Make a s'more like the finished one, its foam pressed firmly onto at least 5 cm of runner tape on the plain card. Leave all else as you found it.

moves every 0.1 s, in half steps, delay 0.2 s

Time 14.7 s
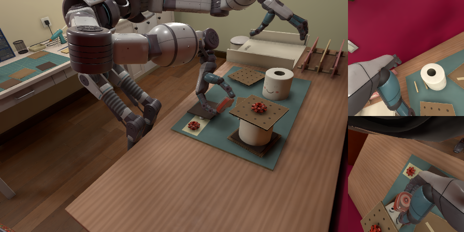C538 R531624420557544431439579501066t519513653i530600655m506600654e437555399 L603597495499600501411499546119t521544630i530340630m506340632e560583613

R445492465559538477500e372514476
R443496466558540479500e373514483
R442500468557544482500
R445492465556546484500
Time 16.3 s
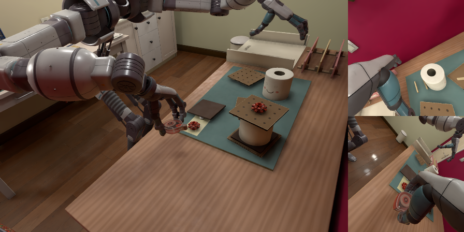C538 R483625395514597481561506579066t521513653i529600655m506600654e355562397 L603597495499600501411499546119t521544630i530340631m506340632e560582613

R468572478525558512500
R484574487520546510500
R496564494510526506500
R498548499501510503500
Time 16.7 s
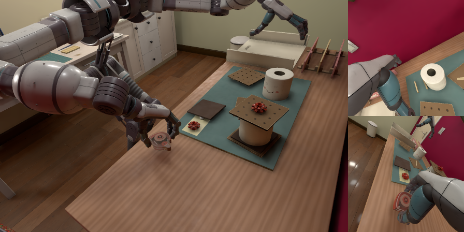C538 R474637391502600497588500547066t521513653i529600655m506600654e345562401 L603597495499600501411499546119t521544630i530340631m506340632e560582613

R500534500
R499522502
R500510500
R500504500500500500500
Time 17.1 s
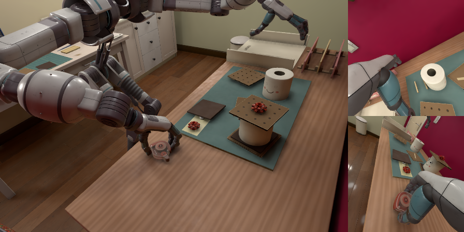C538 R474646390500600499592501540066t521513653i529600655m506600654e345563401 L603597495499600501411499546119t521544630i530340631m506340632e560582613

hold
hold
R500504500t499506500i500498500m500497500
Rt500501500i500499500m500499500
Rt500499500i500501500m500501500
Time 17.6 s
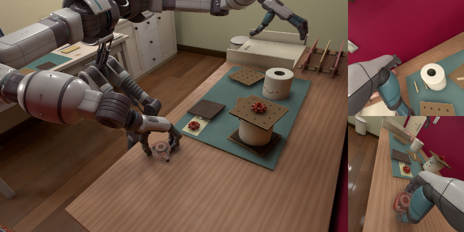C538 R474646391500600500592500540066t521513653i529600655m506599655e346563401 L603597495499600501411499546119t521544630i530340631m506340632e560582613

hold
Ri500502500m500501500
Rt500499500i500503500m500502500
Rt500496500i500506500m500504500
Rt500494500i500510500m500507500
Rt500496500i500511500m500507500
Rt500499500i500509500m500506500
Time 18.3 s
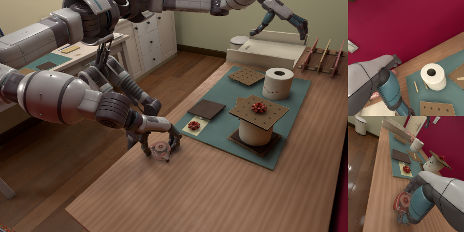C538 R474647391500600500592500540070t521510653i529601655m506601655e345563401 L603597495499600501411499546119t521544630i530340631m506340632e560582613

R500500500t500502500i500505499m500505500
R500490500i500500499m500501500
R502476501t501506500i500494500m500498500
R502456501t501510500i500491501m500495500
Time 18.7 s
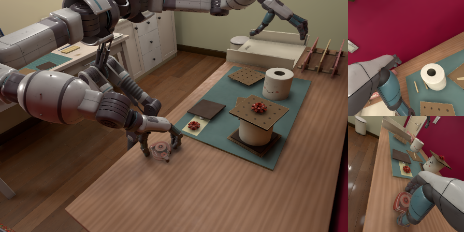C538 R474647391500600499592500540083t521506654i530612655m506608654e345563401 L603597495499600501411499546119t521544630i530340631m506340632e560582613

R500448500t500499499i500498500m500500501
R500454500t500496500i500501500m500502500
R500472500m500502500
R500488500
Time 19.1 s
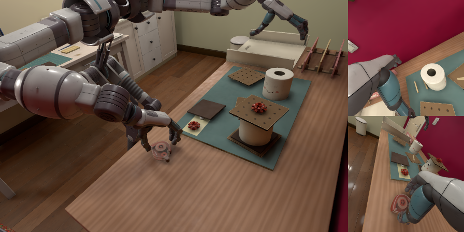C538 R474639390500600499592500540072t522513653i530606655m506606655e344562401 L603597495499600501411499546119t521544630i530340631m506340632e560582613

hold
hold
hold
Rt500499500i500501500
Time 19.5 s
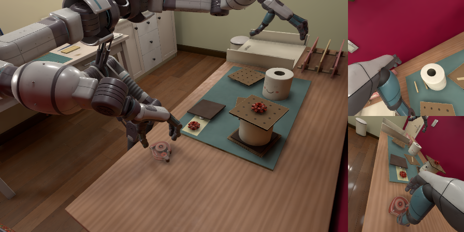C538 R474636390500600499592501540080t521508653i530608655m506608655e344562401 L603597495499600501411499546119t521544630i530340631m506340632e560582613

Rt500496500i499505501m500488496
Rt500489501i496511501m501467483
Rt500484500i493517499m502455461
Rt501490499i494511498m502464449
Rt500490498i496507498m502481464
Ri498504499m501494485
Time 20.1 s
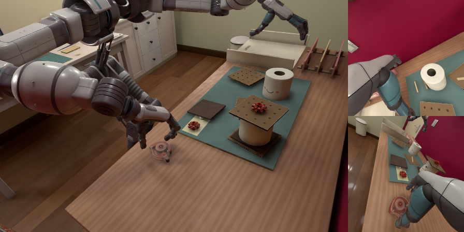C538 R474636390500600499592501540080t521496654i525621655m506573634e344562401 L603597495499600501411499546119t521544630i530340631m506340632e560582613

Rm500498492
Ri500501500m500500494
hold
hold
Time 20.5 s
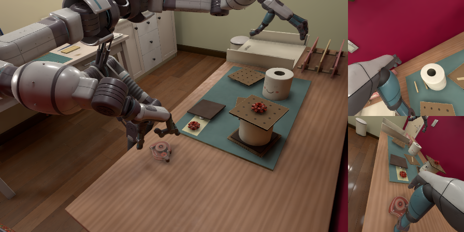C538 R474636391500600499592501540084t521487652i521628653m508554597e344562401 L603597495499600501411499546119t521544630i530340631m506340632e560582613

R494496509500498500500t500505501 L488506493t500499501i500502502m500501501
R485490520t500508501i500496501 L473512482498502499500t500495503i500505504m500504504
R470478537500496500500t500511501i500493502 L446524467499504497500t500493507i500508507m500507507
R459470552500494500500t500510500i500491501 L426532455499506497500t500490510i500510509m500510509
